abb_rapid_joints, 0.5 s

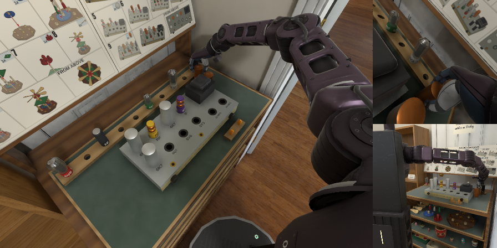R joints 75 84 -109 52 142 -33 -51, 399 -651 67, 1 1 -100, 99 -13 0, 31, tips 13 17 104, 20 60 105, 6 61 105, -8 34 52, -17 33 47. Torso joints 698. Base. Camera 255 -15 614, 17 -54 -83, -96 -29 -1
MoveAbsJ [75.4,84.0,-108.8,52.3,142.0,-33.0,-51.0], vmax, fine, tool0;
g_MoveTo 31.4;
Set_thumb [12.7,16.7,104.2];
Set_index [19.9,60.3,104.9];
Set_middle [5.7,61.2,104.9];
Set_ring [-8.0,33.8,51.7];
Set_little [-17.2,32.9,46.5];
Set_torso [697.5];
Set_base [0.0,0.0,0.0];

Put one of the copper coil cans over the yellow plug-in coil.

MoveAbsJ [73.3,88.5,-95.9,61.0,122.9,-37.2,-37.0], vmax, fine, tool0;
g_MoveTo 16.5;
Set_thumb [13.7,31.4,101.2];
Set_index [19.0,52.7,103.3];
Set_middle [5.5,53.0,102.5];
Set_ring [-8.0,33.7,48.9];
Set_little [-17.4,33.4,43.7];
Set_base [-0.1,0.0,0.0];
